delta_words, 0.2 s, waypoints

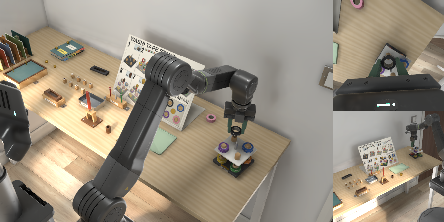R 277 992 1030, 0 100 0, 99 0 -14, 40. Base. Camera 1126, 1 66 75, 100 -1 0

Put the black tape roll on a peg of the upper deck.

R left 1 down 6 away 1 tipaway 0 close 4 B500499500
